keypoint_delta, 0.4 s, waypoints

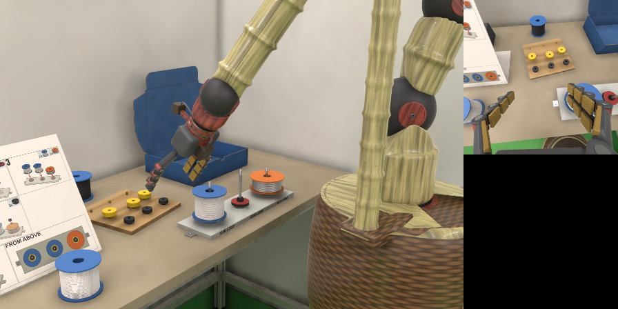R -141 429 1148, -43 81 40, 67 -1 74, 116. Base. Camera 596, 0 30 95, 100 -1 0

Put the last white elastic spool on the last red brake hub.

R425513389504497449447501488 B500500500
